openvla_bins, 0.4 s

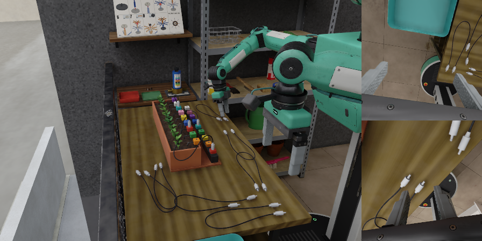R 228 -42 1526, 23 93 29, 57 -37 73, 40. L 222 75 660, 3 89 45, -20 -43 88, 110. Base. Camera 1569, -2 -89 -45

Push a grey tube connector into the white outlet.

138 108 181 98 177 112 93 128 128 128 128 128 128 255 128 128 128
